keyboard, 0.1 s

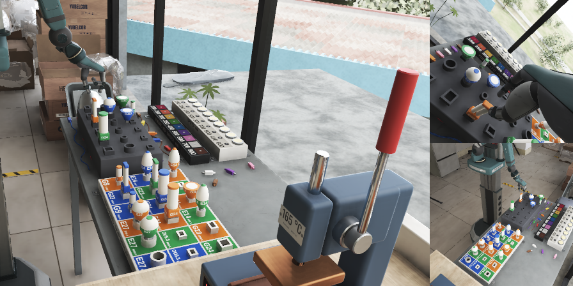R -403 558 1568, 1 100 0, 88 0 47, 14, tips 15 27 125, 15 68 126, 7 44 74. Base. Camera 787, 4 42 90, 100 -10 0

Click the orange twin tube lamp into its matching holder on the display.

> x1 B -3 0 0.0
